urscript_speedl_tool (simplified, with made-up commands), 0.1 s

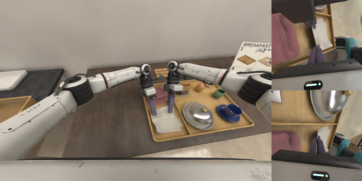R 205 503 245, -1 80 -60, 10 -59 -80, 4. L 109 502 229, 28 79 -55, 10 -59 -80, 3. Base. Head 0 52. Camera 1359, 0 78 62, 100 0 0

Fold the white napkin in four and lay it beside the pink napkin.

right: speedl(in_tool([0.000, -0.011, -0.032, 0.07, 0.07, 0.05]), a=5)
right: rq_move(202)
left: speedl(in_tool([0.002, -0.012, -0.035, 0.09, 0.01, 0.03]), a=5)
left: rq_move(200)
set_base([0.000, 0.000, 0.00])
set_head([0.00, 0.00])
